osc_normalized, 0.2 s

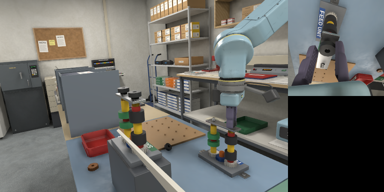R 567 -15 144, 1 0 -100, 88 48 1, 32. Camera 981 324 344, -42 -88 -22, -89 45 -8

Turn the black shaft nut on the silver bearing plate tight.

[-0.023, 0.028, 0.002, -0.007, 0.001, 0.662, 0.10]
